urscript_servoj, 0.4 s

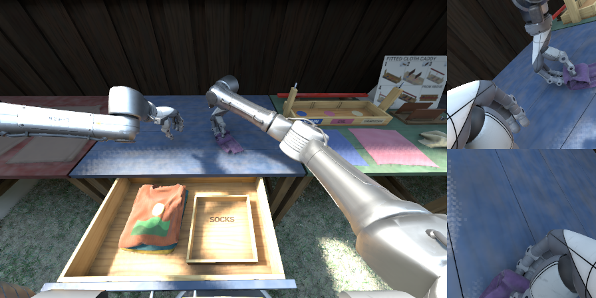R joints 72 16 -51 68 65 -92 21, 705 13 825, -40 -24 -89, 70 55 -46, 16, tips 17 37 132, 25 68 134, 7 72 135, -12 70 131. L joints 87 76 -96 129 44 -45 74, 622 202 908, 10 -4 -99, -93 36 -10, 35, tips 14 -25 135, 25 -76 136, 6 -76 135, -12 -77 132. Torso joints 600. Base. Head 0 45. Camera 137 2 1301, 70 0 -71, 0 -100 0
servoj([1.2646, 0.2880, -0.8940, 1.1817, 1.1384, -1.6014, 0.3671]) # right
rq_move(214) # right
set_thumb([0.017, 0.037, 0.132]) # right
set_index([0.025, 0.068, 0.134]) # right
set_middle([0.007, 0.072, 0.135]) # right
set_ring([-0.012, 0.070, 0.131]) # right
servoj([1.5139, 1.3305, -1.6824, 2.2524, 0.7619, -0.7929, 1.2939]) # left
rq_move(169) # left
set_thumb([0.014, -0.025, 0.135]) # left
set_index([0.025, -0.076, 0.136]) # left
set_middle([0.006, -0.076, 0.135]) # left
set_ring([-0.012, -0.077, 0.132]) # left
set_torso([0.600])
set_base([0.000, 0.000, 0.0000])
set_head([0.0017, 0.7855])

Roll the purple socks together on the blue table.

servoj([1.2480, 0.3040, -0.8883, 1.2241, 1.1309, -1.6006, 0.3820]) # right
rq_move(231) # right
set_thumb([0.015, 0.041, 0.131]) # right
set_index([0.025, 0.065, 0.133]) # right
set_middle([0.007, 0.070, 0.134]) # right
set_ring([-0.012, 0.066, 0.131]) # right
rq_move(168) # left
set_base([0.000, 0.000, 0.0003])
set_head([-0.0011, 0.7843])
